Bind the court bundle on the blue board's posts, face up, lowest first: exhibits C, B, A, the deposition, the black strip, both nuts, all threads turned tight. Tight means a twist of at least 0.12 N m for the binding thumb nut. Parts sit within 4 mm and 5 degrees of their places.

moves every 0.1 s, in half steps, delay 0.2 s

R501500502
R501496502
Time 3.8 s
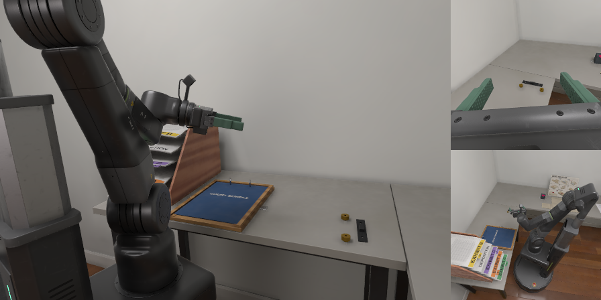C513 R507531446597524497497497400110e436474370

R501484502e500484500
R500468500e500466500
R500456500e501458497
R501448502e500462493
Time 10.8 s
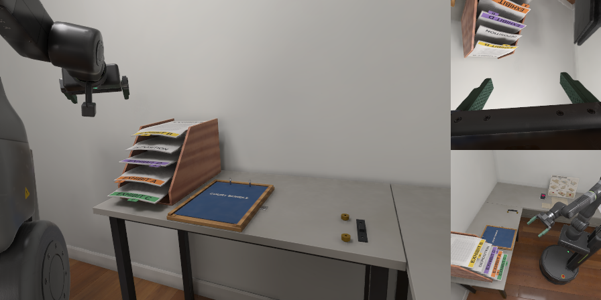C513 R416507444475537590403493476110e437439309

R450496555507536579500
R461508545504536574500
R471520536503538570500
R479530526502538564500
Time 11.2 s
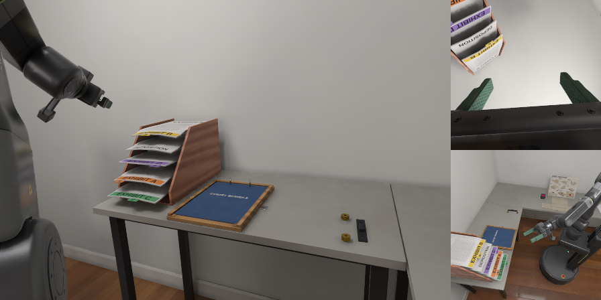C513 R403506459487516598426433501110e429441328

R482540517497538557500
R483546507495536551500
R484550498497536545500
R487550492495534539500
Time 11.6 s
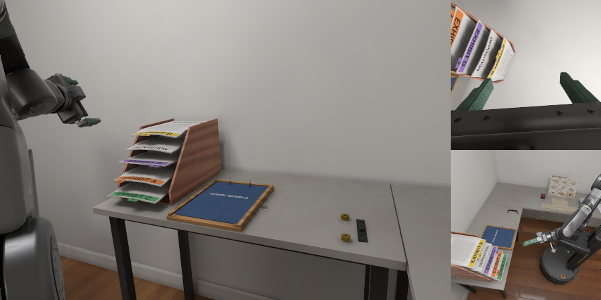C513 R398513463507515599461409516110e423443337

R488548489493530533500
R488544486494526528500
R489540483496524522500
R492534484496520519500
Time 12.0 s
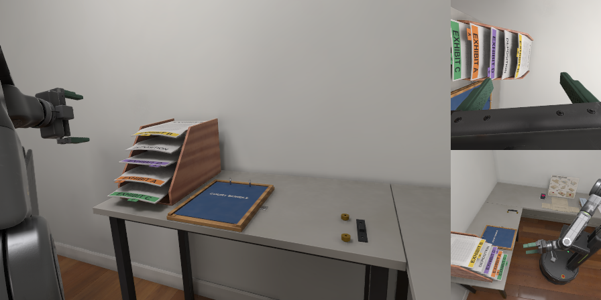C513 R395524462525523594493404526110e416446345

R493526486496516515500
R495520489497510509500
R498510494499506506500
hold
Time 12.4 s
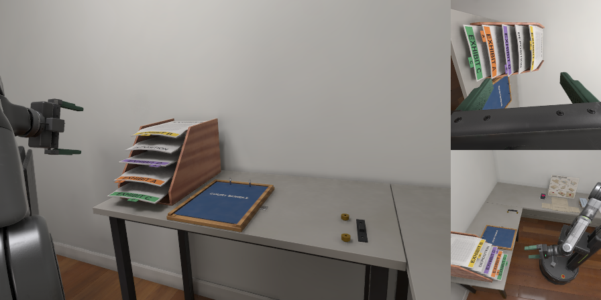C513 R393532459535530589511405529110e411449350

R502500499
hold
hold
hold
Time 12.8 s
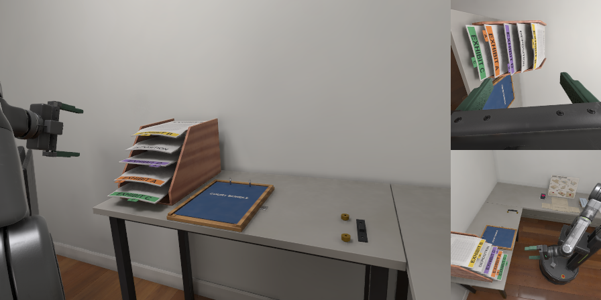C513 R393532458536531588512405528110e411449350

hold
R503498498
hold
hold
R502498499
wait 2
R503518505502500499460
R506542513505502497460
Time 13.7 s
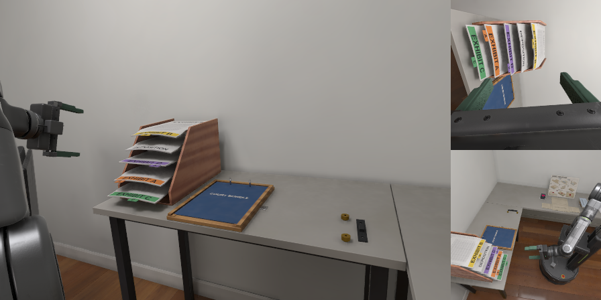C513 R393532458536531588512405528110e411449350

R510568522509502496460
R510582527513502494500
R512590528513502494460
R510590529514504496460
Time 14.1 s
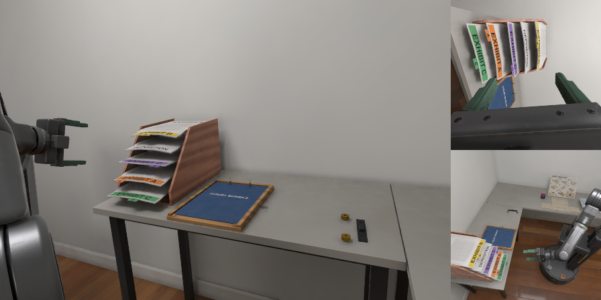C513 R394546463538524589509403522073e403456361

R512590528514504496469
R512592528514502493500
R513592530514502493500
R513592530513504494500
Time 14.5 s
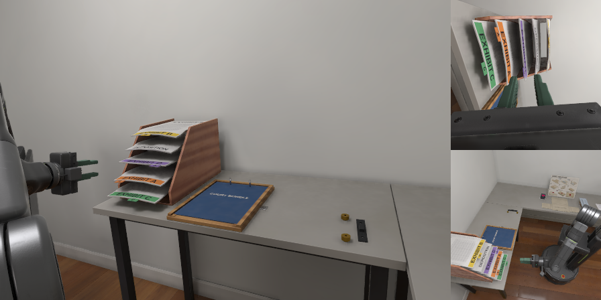C513 R396563469541515590506401514026e394469374

R514588532511504495500
R515586538511502495500
R521576546509500496500
R524564551506500498500
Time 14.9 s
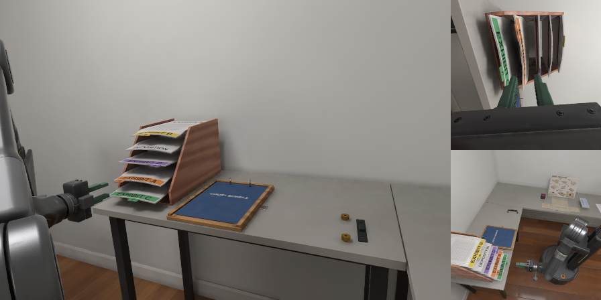C513 R399586478543503590501400503026e385495393

R524544544
R517526532
R508508516500500500500
R502500503
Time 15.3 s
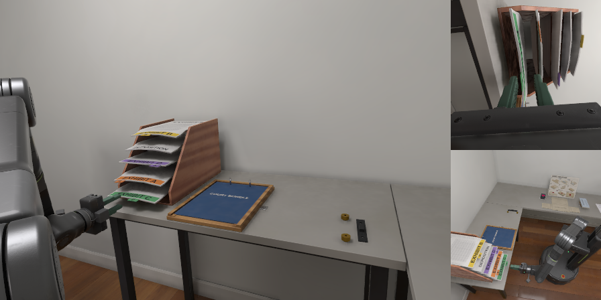C513 R404597487544500590500400500026e387508401

hold
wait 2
R511500517
R520500537
R525502548
